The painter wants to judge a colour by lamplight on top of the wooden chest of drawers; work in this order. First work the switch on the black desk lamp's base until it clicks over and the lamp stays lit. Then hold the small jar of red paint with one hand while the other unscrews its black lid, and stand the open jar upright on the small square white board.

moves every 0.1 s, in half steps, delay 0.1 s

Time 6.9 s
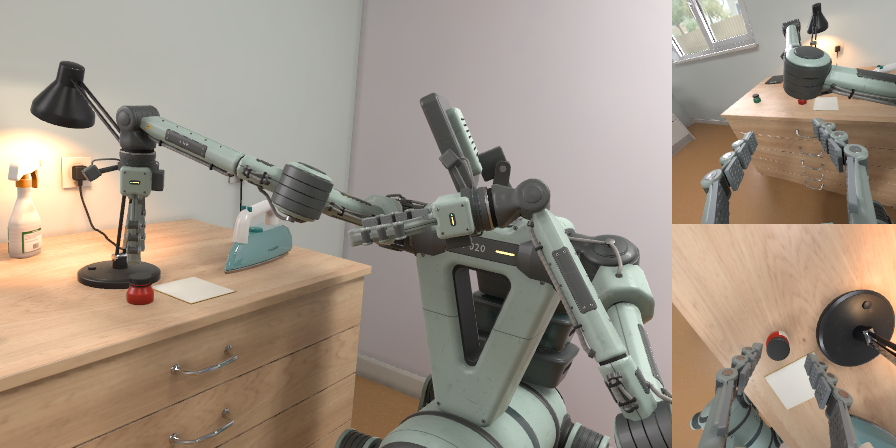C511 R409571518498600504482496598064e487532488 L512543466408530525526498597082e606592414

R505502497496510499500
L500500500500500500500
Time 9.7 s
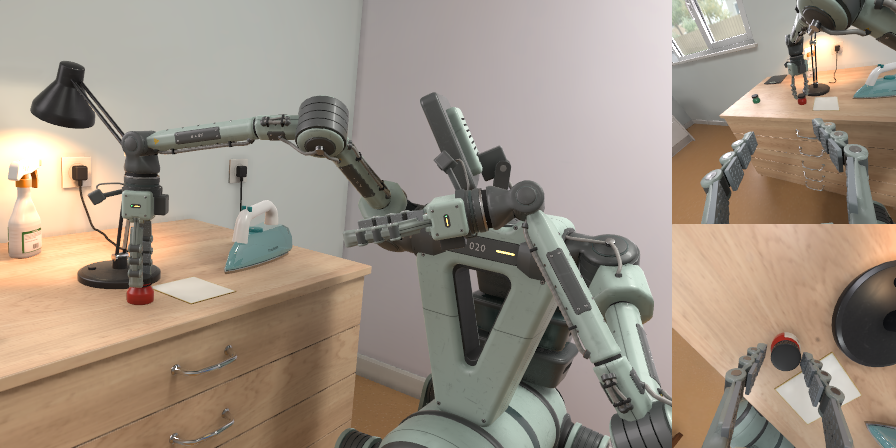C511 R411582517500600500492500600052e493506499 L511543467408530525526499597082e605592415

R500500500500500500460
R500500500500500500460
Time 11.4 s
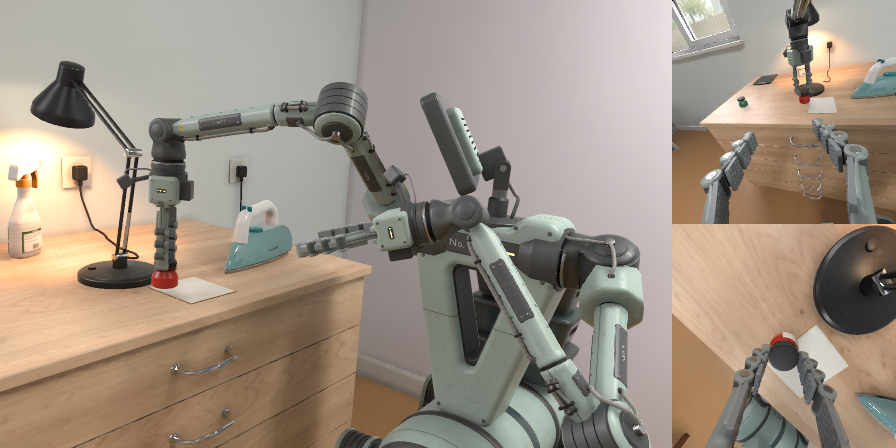C511 R422576528500600500499500600040e501499500 L492552477411531532534499594082e591596421

R547500546502508500500 L427534562500510500500
R531500531502506500500 L428534566500510500500
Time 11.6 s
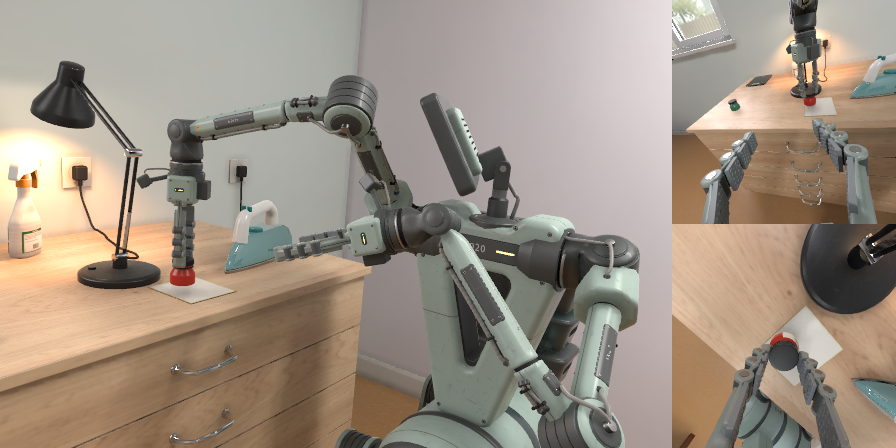C511 R428576534500600499504501600040e505497501 L484556484412531536538499593082e585597424

R516500514 L431532569500510500500
L433532571500510500500
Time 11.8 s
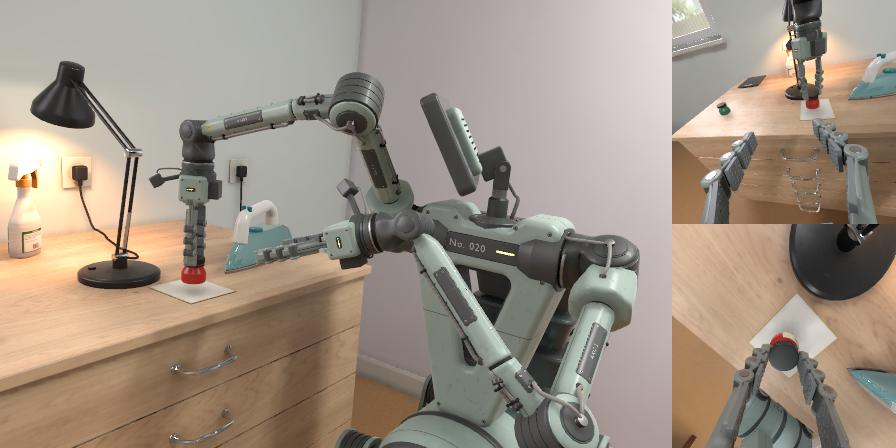C511 R432576538500600500506500600040e507496501 L476560491414532539541499591082e578598428

L436530574500510500500
L439530575500510500500
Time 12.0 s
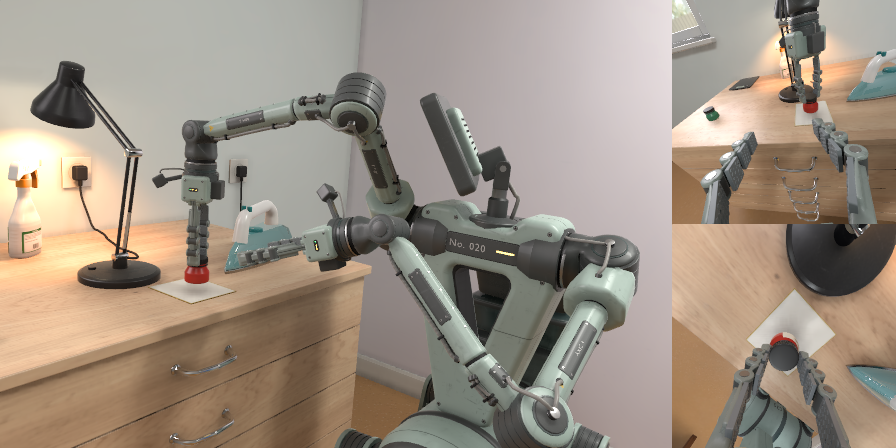C511 R433576538500600500506500600040e507496501 L468563499415532543545499589082e572599433

L442528579500508500500
L444526580500508500500
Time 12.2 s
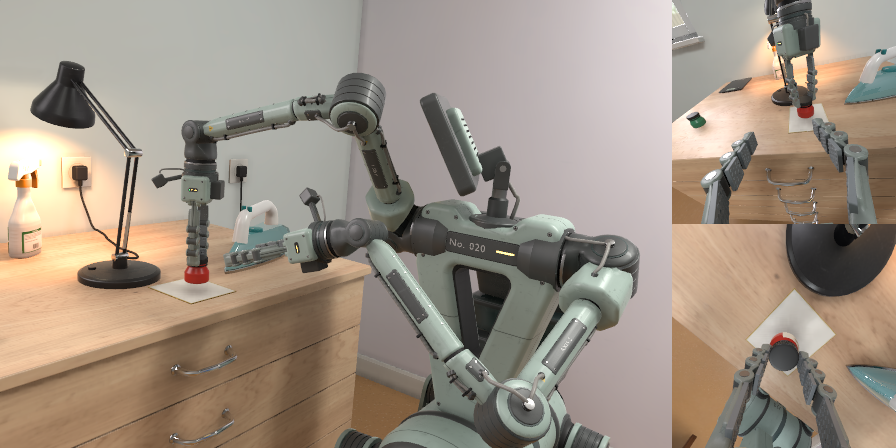C511 R433576538500600500506500600040e507496501 L461567507417532546548499588082e566598438

R500500502 L448524579498508500500
L455522575498508500500
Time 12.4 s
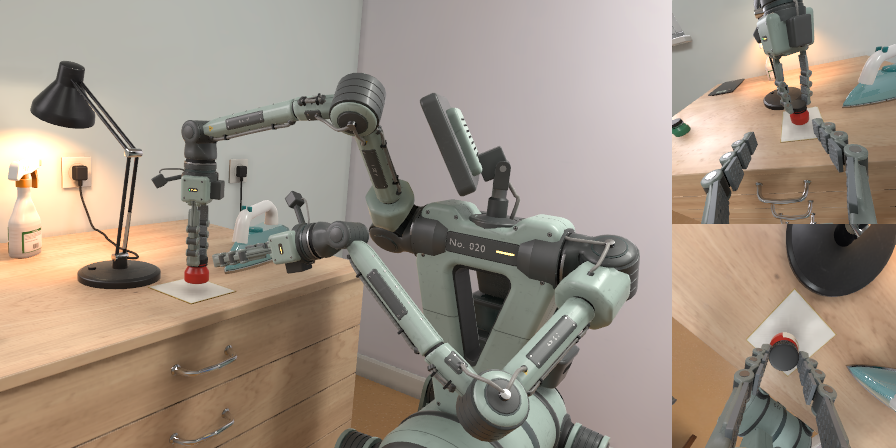C511 R432576538500600500506500600040e507496501 L455570516419532548551499586082e561598444

L469516555500506500500e472486528
R500498500 L481508532e484476504
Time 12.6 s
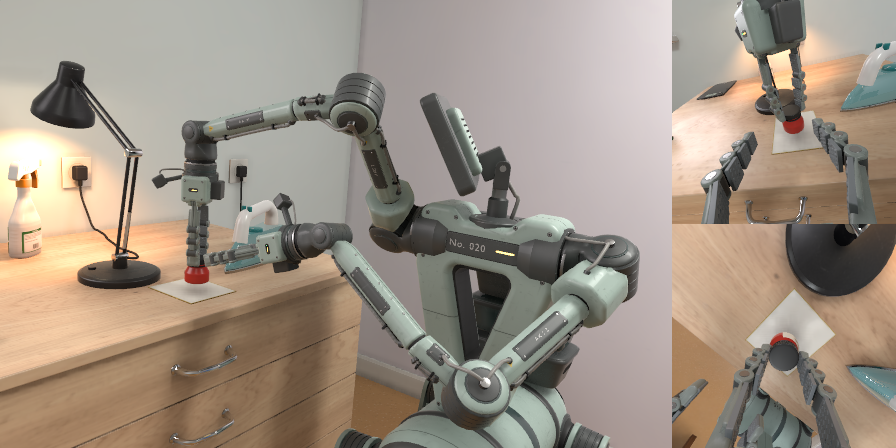C511 R433576538500600500506500600040e507496501 L450572524420533551554500584082e556597449

L491502515500502500500e493482496
L495502505e498494499
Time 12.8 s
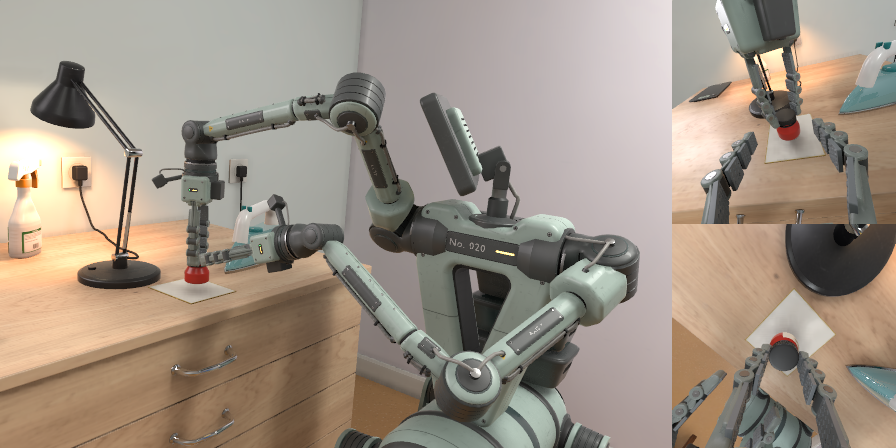C511 R433576538500600500506500600040e507496501 L448573528421533552555500584082e554595450

Le501500498
hold
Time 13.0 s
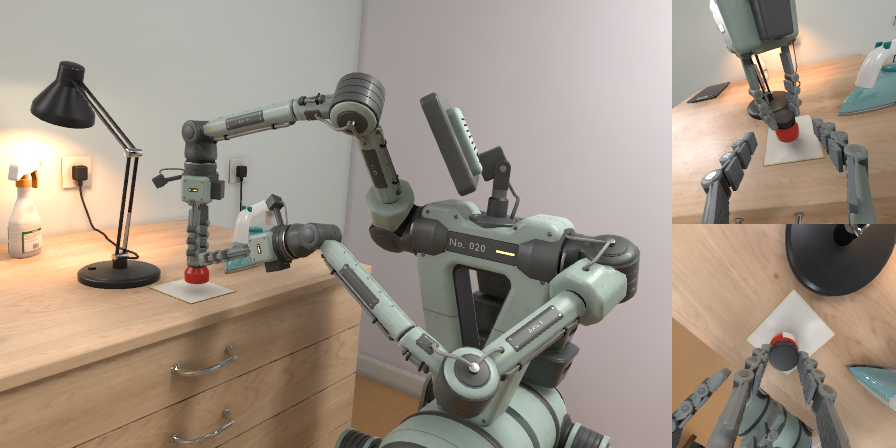C511 R432576538500600500506500600040e507496501 L447573529421533552555500583082e554594450

hold
L491510506
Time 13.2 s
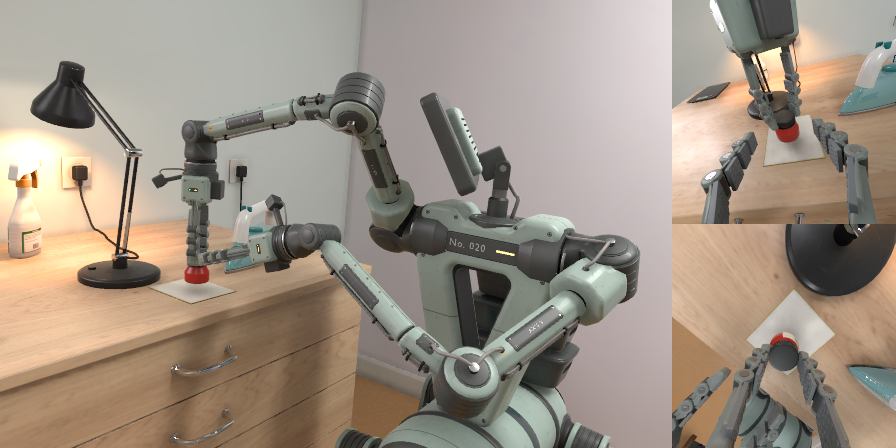C511 R433576538500600500506500600040e507496501 L447573529421533552555500583082e554594450

L481524513
L469540522
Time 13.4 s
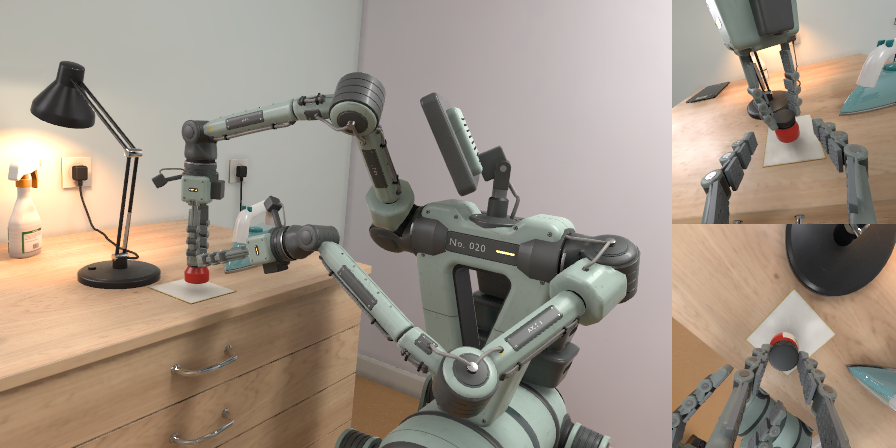C511 R433576538500600500506500600040e507496501 L446575530421533552555500583082e553594450

L459550527500500500486
L457544527e485500529
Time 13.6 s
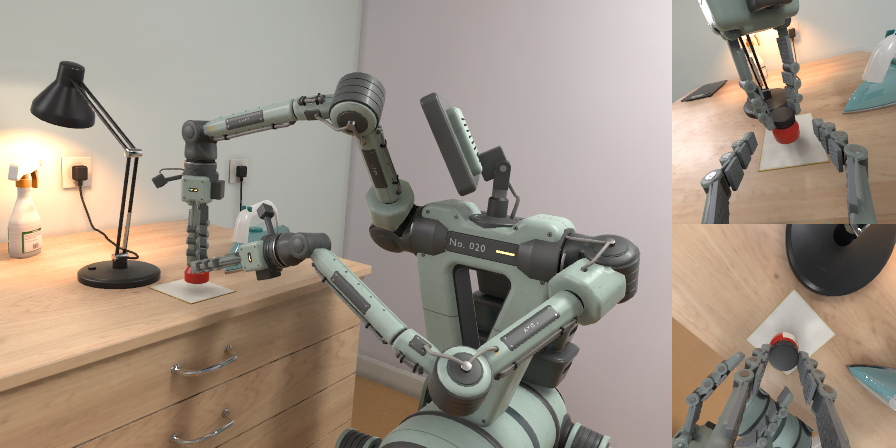C511 R433576538500600500506500600040e507496501 L442580532421533552555500583082e552595453

L461532526500500502478e481480515
L470518520e484476508
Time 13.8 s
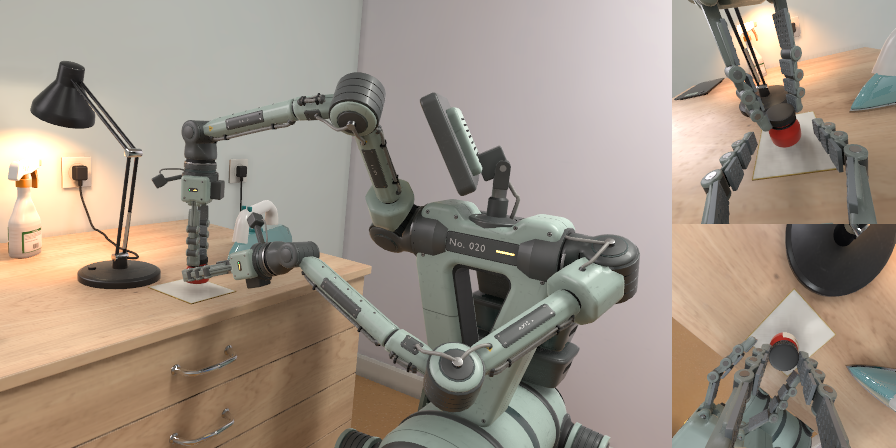C511 R432576538500600500506500600040e507496501 L437584535421533552556500583082e551595457

L480510511
L491502506
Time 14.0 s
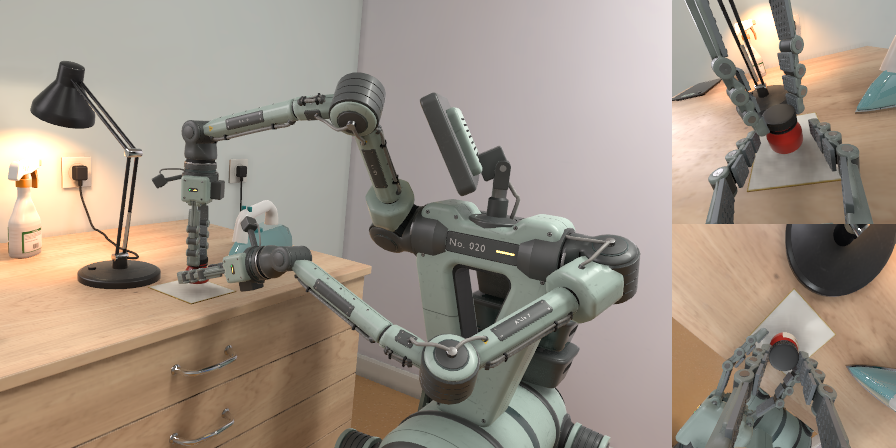C511 R432576538500600500506500600040e507496501 L434586537421532552555500583067e549592458

hold
hold
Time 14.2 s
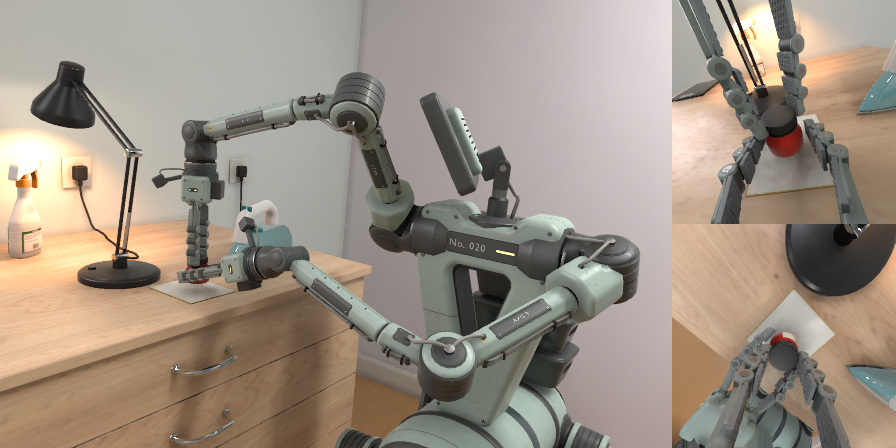C511 R433576538500600500506500600040e507496501 L433586538421532552556500583060e548592459

L500500498500500500460
L500500500500500500460
L500500500500500500460
hold
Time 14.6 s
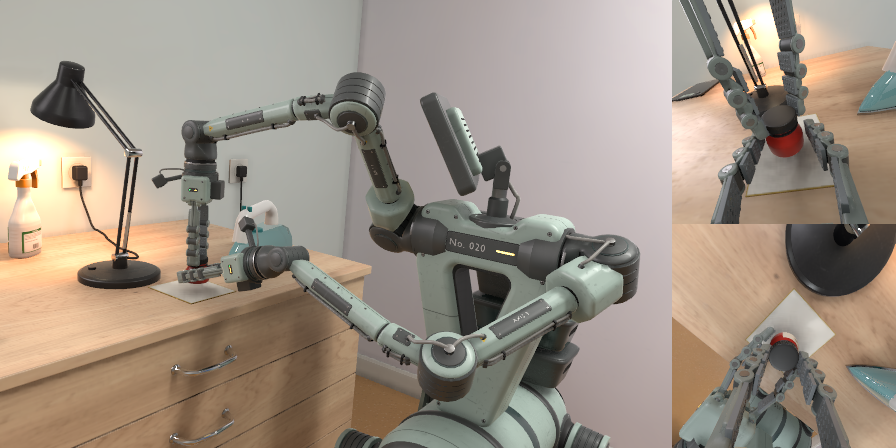C511 R432576538500600500506500600040e507496501 L433586538421532552555500583060e548592459

L500500500500500500460
L500500500500500500490
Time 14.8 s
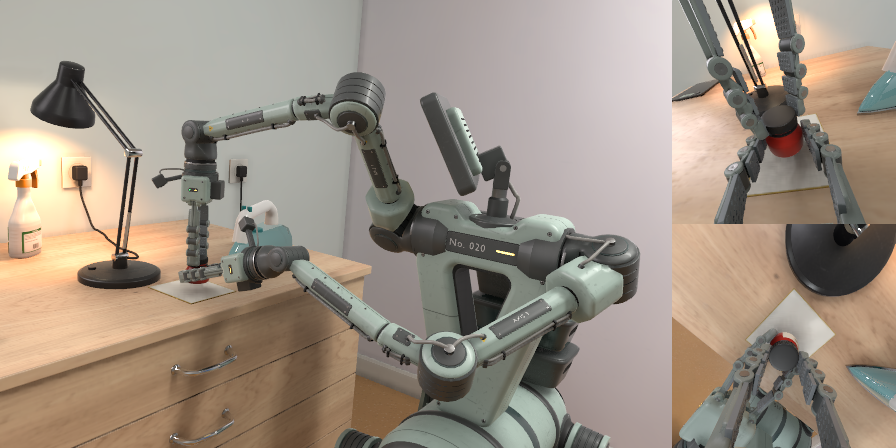C511 R432576538500600500506500600040e507496501 L433586538421532552556500583048e548592459

L500500500500500500490
L500500500500500500490
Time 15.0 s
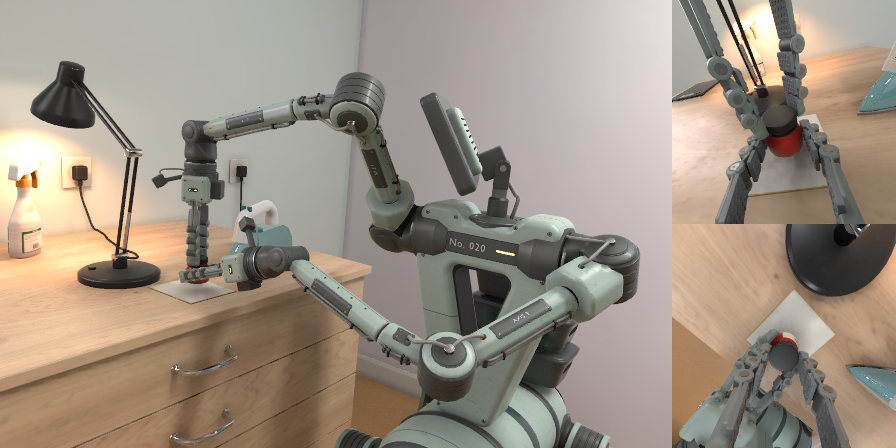C511 R432576538500600500506500600040e507496501 L433586538421532552556500583048e548592459

hold
hold
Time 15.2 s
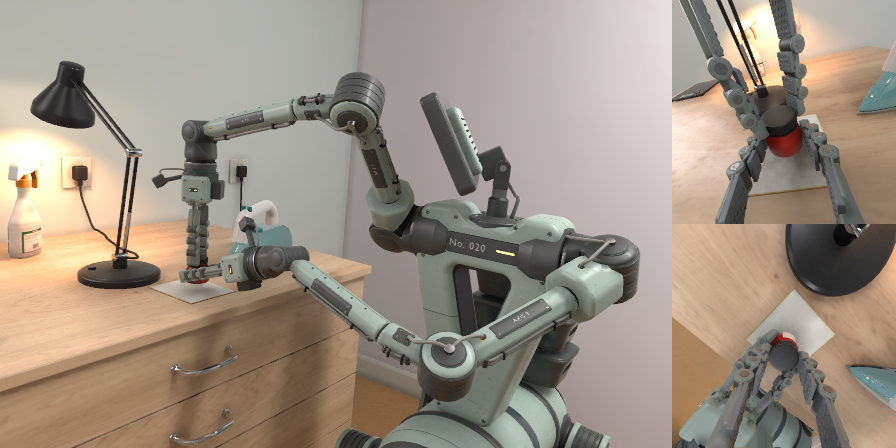C511 R432576538500600500506500600040e507496501 L433586538421532553556500583048e548592459

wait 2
R500498500500454500500e503480522
R500498500500408500500
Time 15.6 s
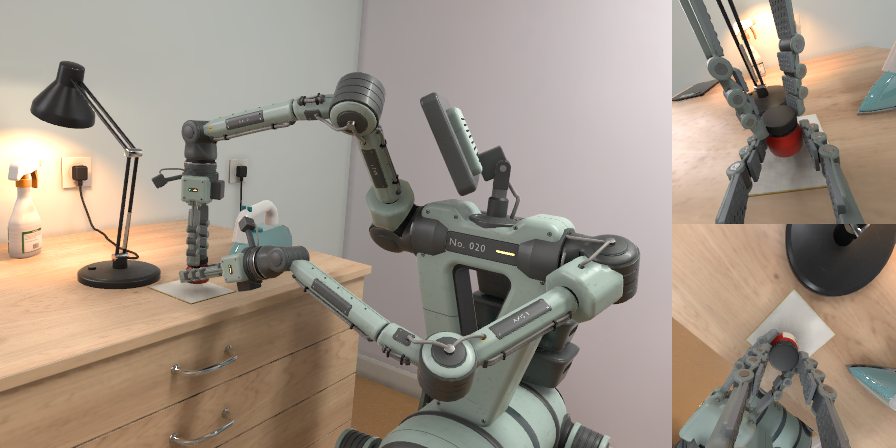C511 R432576538500600500506500600040e507496501 L433586538421532553556500583047e548592459

R502498501500386500500e508456549
R502500501500382498500
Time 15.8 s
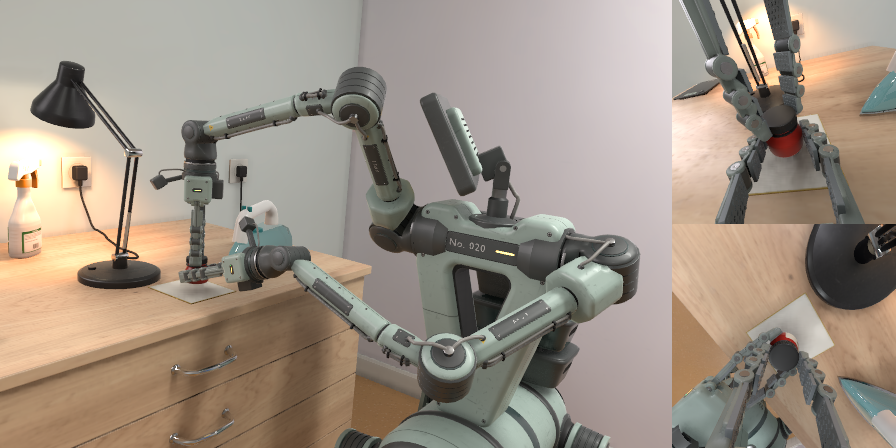C511 R432576538500600500476500597040e508493504 L433586538420532550553500585047e548593459

R500500500500386498500e505460559
R500500500500390500500
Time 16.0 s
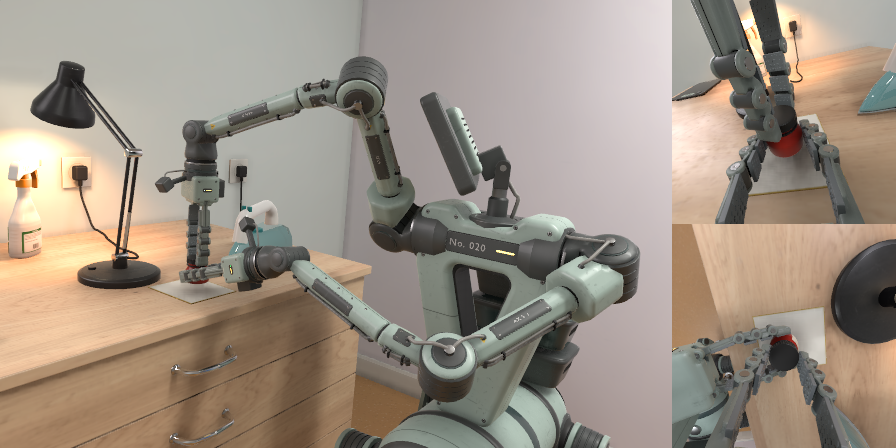C511 R433576538500600500436500577040e508488510 L433586538421532552555500583047e548592459

R500498500500390500500 L500500500500500500500
R500498500500390500500e501484527
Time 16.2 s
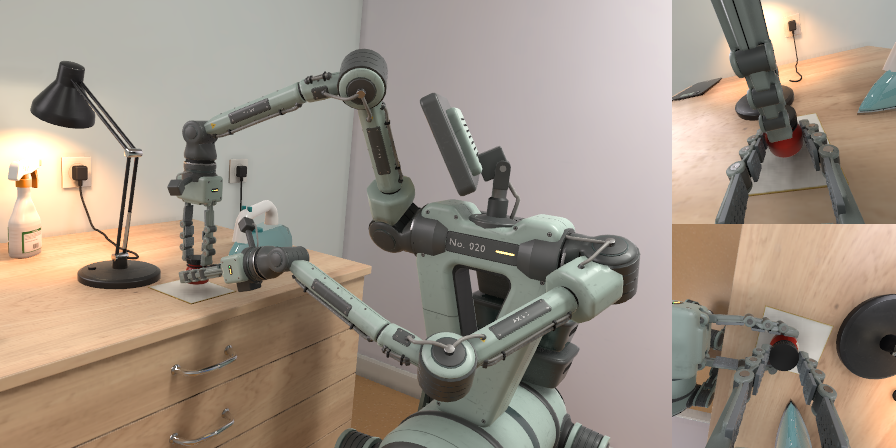C511 R432576538500600500410500544040e509484516 L433587538421532552555500583047e548592459

R500500500500390500500e499498504
R500500500500390500500e500498506
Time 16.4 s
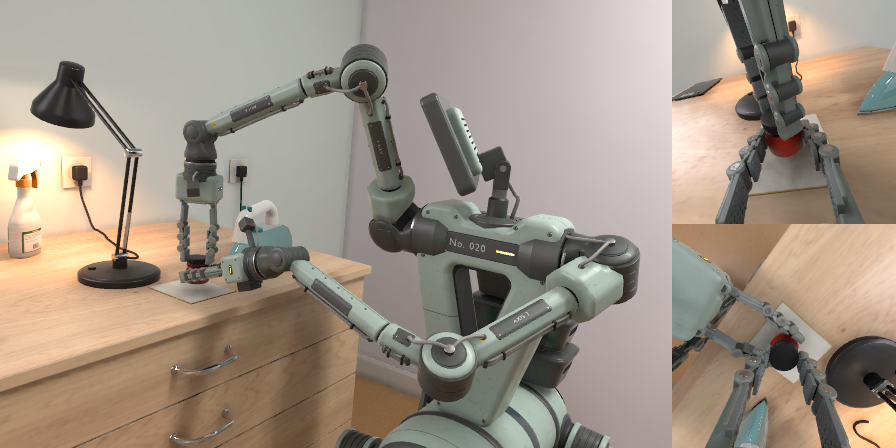C511 R433576538500600500400500504040e509482520 L433586538421532552555500583047e548592459

R500498500500390500500e502496508
R500498500500390502500e500498502
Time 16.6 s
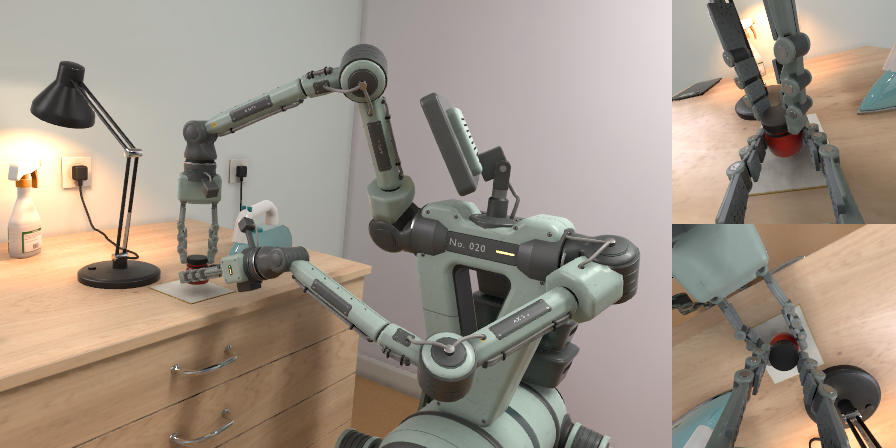C511 R432576538500600500407500463040e509482521 L433587538421533552555500583047e548592459

R500500500500392502500e501500498
R500500500500390500500e500502498 L500502500
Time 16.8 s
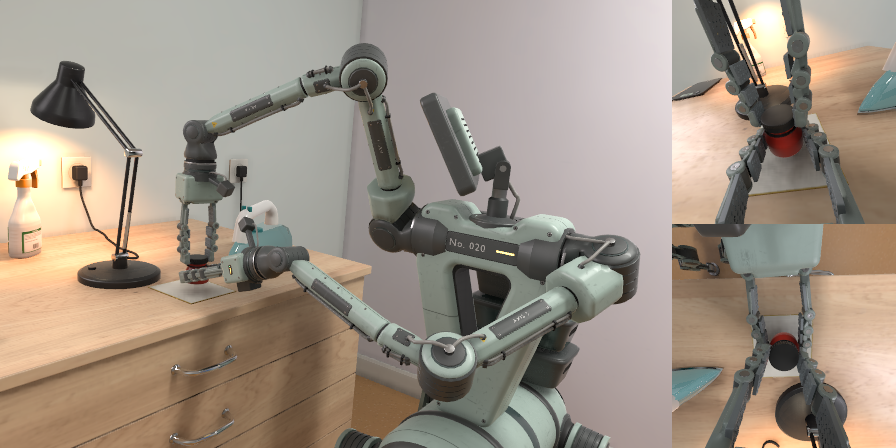C511 R433576538500600500430500428040e509481521 L433587538421532552555500583047e548592459

R500500500500390500500e500502498
R500498500500390502500e501500498
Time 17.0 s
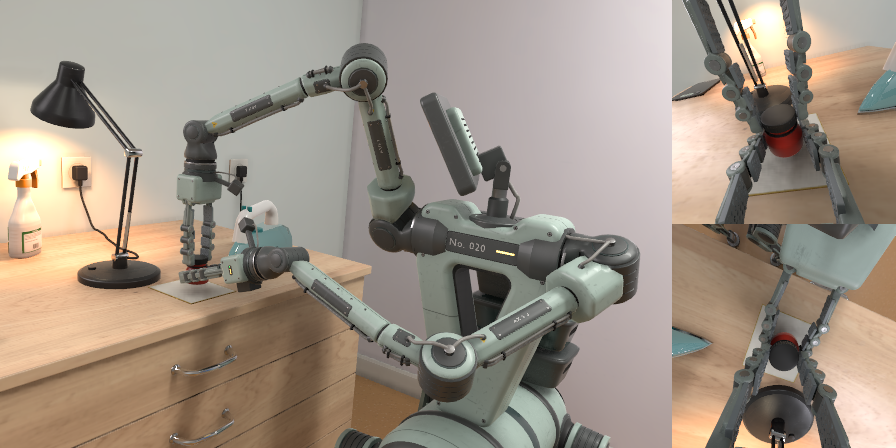C511 R432576538500600500465500406040e509482521 L433587538421532552555500583047e548592459

R500498500500390502500e501500498
R500500500500390502500e500500500
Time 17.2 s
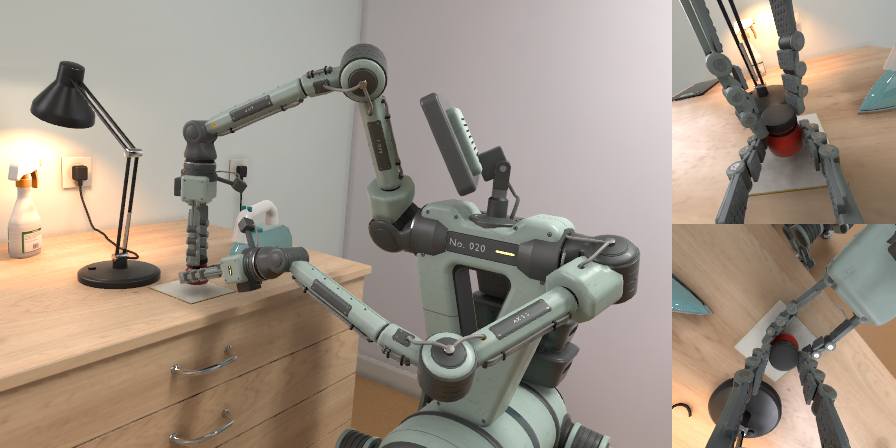C511 R432576538500600500506500400040e509482521 L433587538421532552555500583047e548592459

R500500500500390500500e500500500
R500498500500390500500e500500500
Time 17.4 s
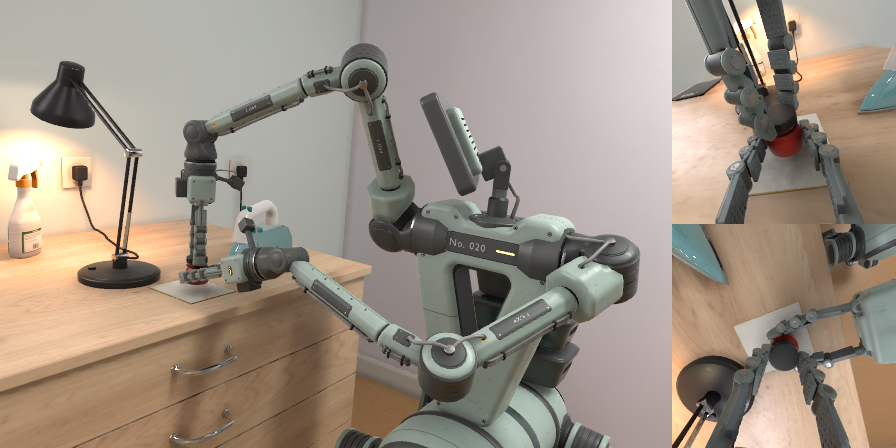C511 R432576538500600500546500411040e509482520 L433587538421532552555500583047e548592459

R500498500500390502500e501500498
R500500500500390502500e501498504
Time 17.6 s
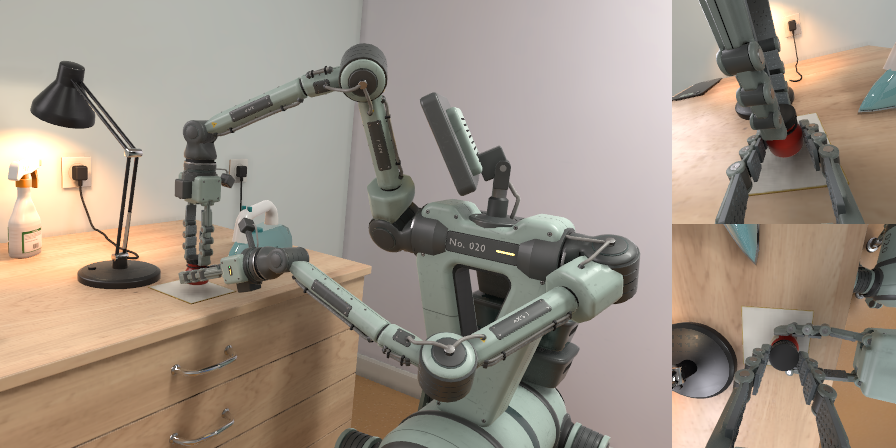C511 R432576538500600500578500437040e509482520 L433587538421532552555500583047e548592459

R500500500500390500500e500496508
R500500500500390500500e500498506
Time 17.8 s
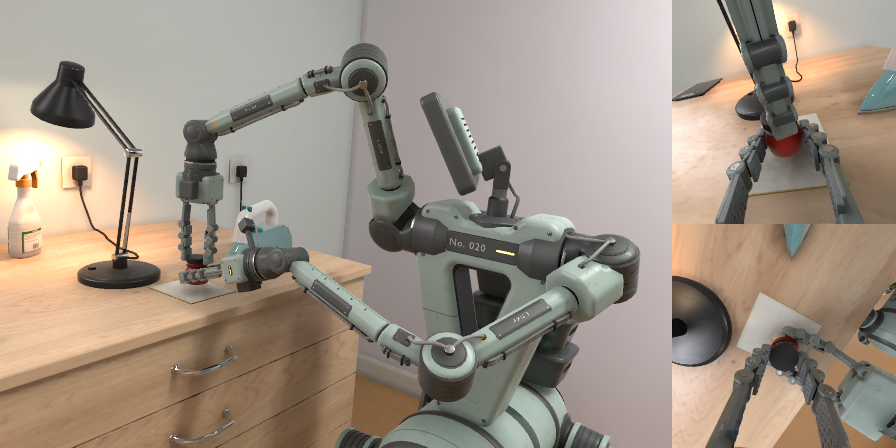C511 R432576538500600500597500474040e509481521 L433587538421532552555500583047e548592459

R500500500500390502500e500500502 L500500500
R502498500500398500500
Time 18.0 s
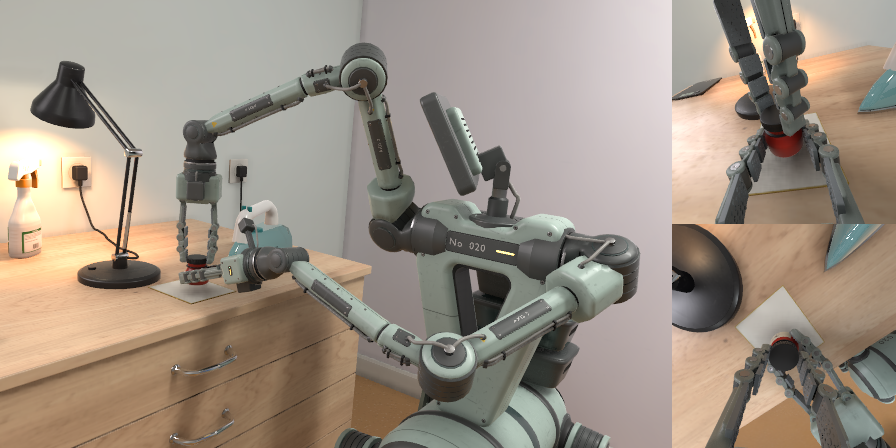C511 R432576538500600500599500516040e509481521 L433587538421533552555500583047e548592459

R500492500500436500500e502490522
R500486500
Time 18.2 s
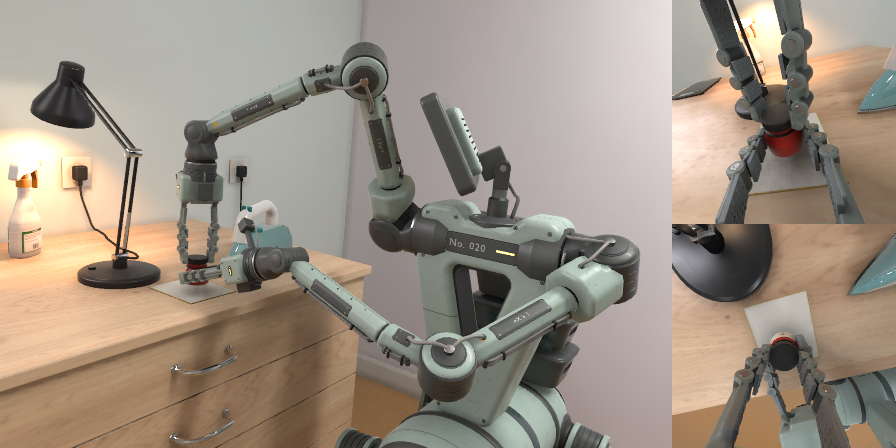C511 R432576538500600500585500552040e509480523 L433587538421533552556500583047e548592459

R500490500
R500496500500500500500
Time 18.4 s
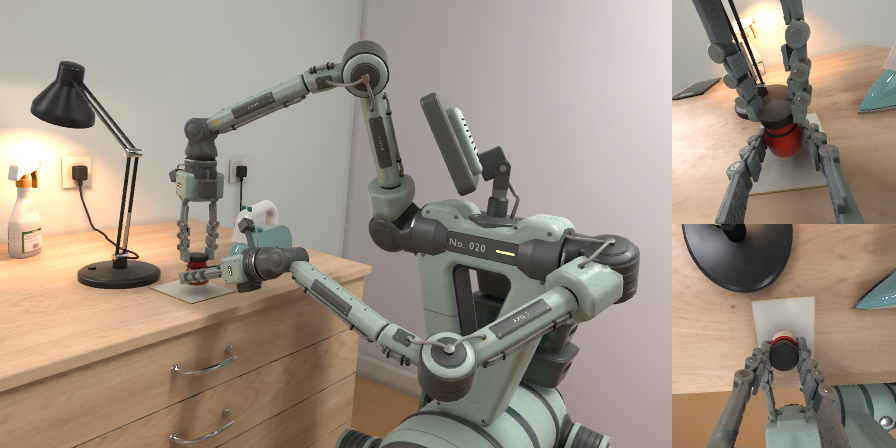C511 R432575538500600500580500561040e510480524 L433587538421533552555500583047e548592459

hold
hold
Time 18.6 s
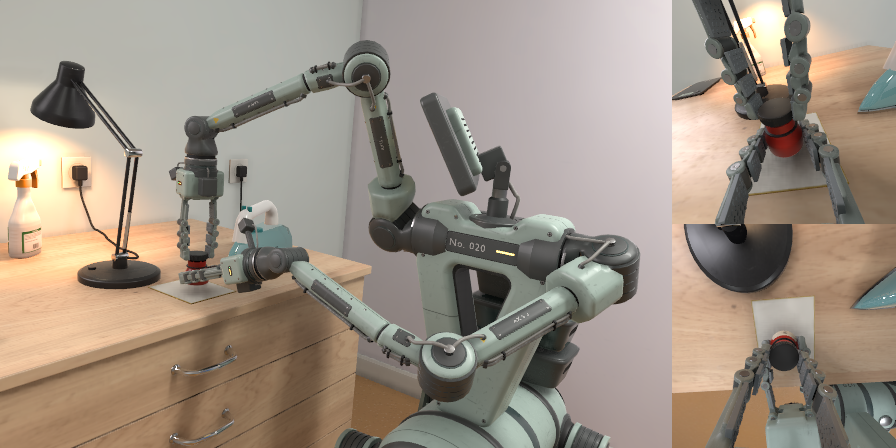C511 R432574538500600500580500561040e510480524 L433587538421533552556500583047e548592459

R497484495500502500500 L500502500
R488472486500506500500e500510477 L500504500
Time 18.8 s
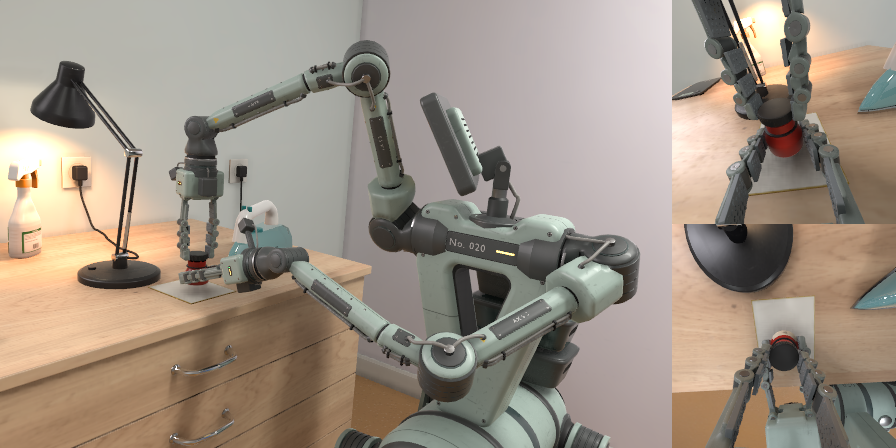C511 R432574538500600500579500561040e510480524 L433587538421533552556500583047e548592459

R469486458500514500500e481530451 L500506500
R449510430500522500500 L500510500
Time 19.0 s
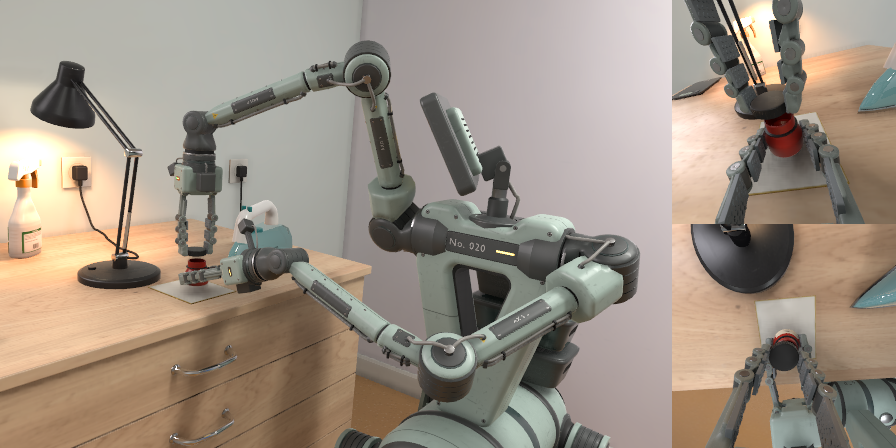C511 R431571537500600500581501559040e510480522 L433587538421533552556500583047e548592459

R441532422500524500500 L500514498
R442546426500524500500 L500514500
